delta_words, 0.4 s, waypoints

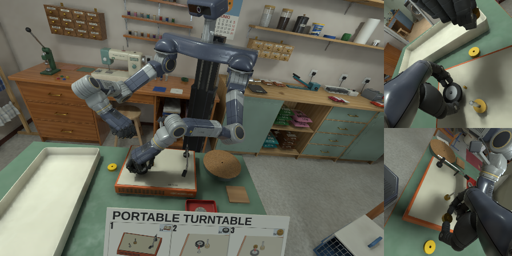R -222 482 574, 0 100 -1, 99 0 -16, 8, tips 18 30 107, 19 62 108, 7 45 63, -10 43 56, -22 42 51. L -127 548 481, -3 100 -1, 94 3 35, 41, tips 16 -17 124, 24 -73 126, 6 -73 125, -10 -43 56, -22 -42 51. Base. Camera 634, 8 56 82, 99 -14 0

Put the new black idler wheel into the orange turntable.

R tipaway 0 close 8t500505497i501493496m500499500r500500500l501499501 L left 1 down 3 tipaway 0 close 15t501485498i499508499m500507498r500501500l501501501 B500500500
